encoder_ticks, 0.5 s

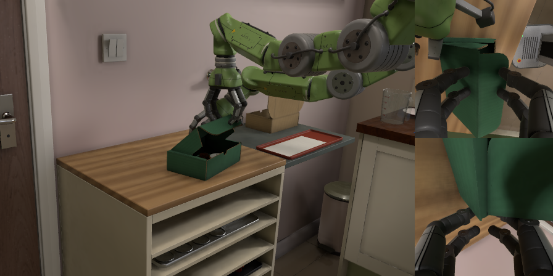R joints 7 13 29 47 57 -74 -72, 691 -138 925, 50 47 -72, 6 82 57, 14, tips 18 -15 147, 18 15 147, -18 15 147, -18 -14 147. L joints -28 35 31 37 51 -134 75, 571 -75 1018, -6 0 -100, -100 7 6, 43, tips 19 29 146, 18 -29 147, -18 -29 147, -18 29 146. Torso joints 824. Base. Camera 73 1050 1327, 42 -86 -29, -89 -45 5
2125,2201,2382,2580,2696,1202,1229,14,18,-15,147,18,15,147,-18,15,147,-18,-14,147,1725,2448,2397,2473,2632,520,2896,43,19,29,146,18,-29,147,-18,-29,147,-18,29,146,824,0,0,2048

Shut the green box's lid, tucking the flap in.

2125,2199,2384,2582,2695,1200,1231,13,18,-14,146,18,15,146,-18,15,146,-18,-14,146,1701,2314,2438,2632,2528,593,2858,11,19,13,141,18,-5,139,-18,-5,139,-18,6,139,824,0,0,2048
